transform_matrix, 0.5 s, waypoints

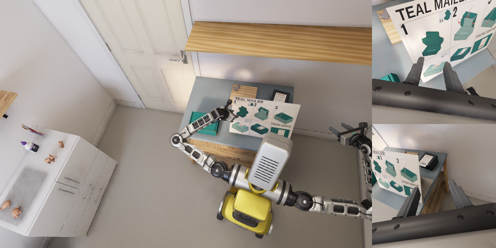R 484 -298 350, 66 52 -53, 62 -78 0, 59. L 449 261 242, 58 -34 -74, -50 -86 0, 40. Base. Camera -262 63 1506, 37 33 -87, 41 -90 -17
right matrix: 0.420 0.620 0.663 0.484 0.330 -0.785 0.525 -0.298 0.846 -0.001 -0.534 0.350; gripper: 0.059
left matrix: 0.642 -0.504 0.577 0.449 -0.376 -0.863 -0.336 0.261 0.668 -0.001 -0.744 0.242; gripper: 0.040
base: 0.000 0.000 0.000

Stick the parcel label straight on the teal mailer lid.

right matrix: 0.419 0.619 0.664 0.483 0.330 -0.785 0.524 -0.298 0.846 0.000 -0.533 0.350
left matrix: 0.642 -0.504 0.577 0.449 -0.376 -0.864 -0.335 0.260 0.668 -0.002 -0.744 0.242
base: 0.021 0.002 0.249
